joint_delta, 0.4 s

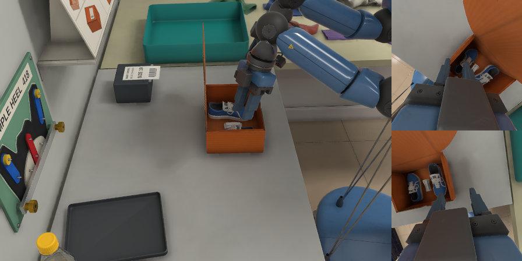R joints -17 6 113 -5 -94 11, 529 -98 146, 42 4 -91, 9 -100 0, 60. L joints -18 13 103 -17 -105 53, 537 129 137, 25 21 -94, 65 -76 0, 32. Torso joints 722. Base. Camera 502 1006 826, 14 -75 -65, -99 -15 -3

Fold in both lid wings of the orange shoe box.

R499500501499500501500 L501499501500500499500 B503485523
